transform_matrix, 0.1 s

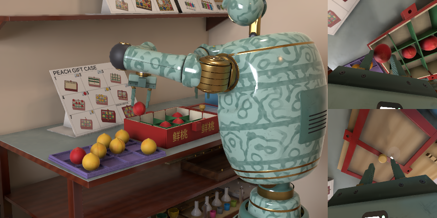R 626 -332 98, 0 0 -100, -71 -70 0, 46. L 564 132 137, 9 9 -99, -69 -71 -12, 48. Base. Camera -762 1310 523, 69 -69 -22, -70 -71 0
right matrix: 0.699 -0.715 0.002 0.626 -0.715 -0.699 0.000 -0.332 0.001 -0.001 -1.000 0.098; gripper: 0.046
left matrix: 0.719 -0.690 0.087 0.564 -0.695 -0.714 0.085 0.132 0.003 -0.122 -0.993 0.137; gripper: 0.048
base: 0.000 0.000 0.000

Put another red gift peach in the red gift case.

left matrix: 0.718 -0.690 0.087 0.563 -0.696 -0.713 0.084 0.132 0.004 -0.122 -0.993 0.127; gripper: 0.045
